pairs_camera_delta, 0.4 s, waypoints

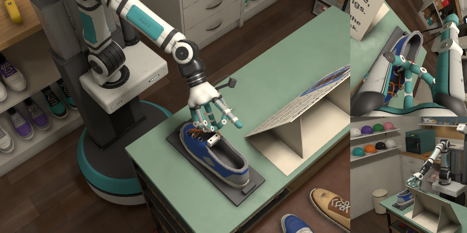R 126 41 1146, 38 92 10, -89 39 -23, 3, tips 0 -8 134, 101 -33 139, 6 7 134, -7 8 134, -102 -33 138. Base. Camera 1114, -8 -58 -81

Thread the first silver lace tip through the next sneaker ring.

position x=-1 y=+5 z=+2 rotation rx=-0.1 ry=-0.1 rz=+0.1 grip=-3 thumb thumb_x=+0 thumb_y=+4 thumb_z=-3 index index_x=+0 index_y=+0 index_z=+0 middle middle_x=-3 middle_y=-3 middle_z=-3 ring ring_x=+4 ring_y=-5 ring_z=-4 little little_x=+0 little_y=+0 little_z=+0 | base forward=+0 left=+0 turn_left=+0.0
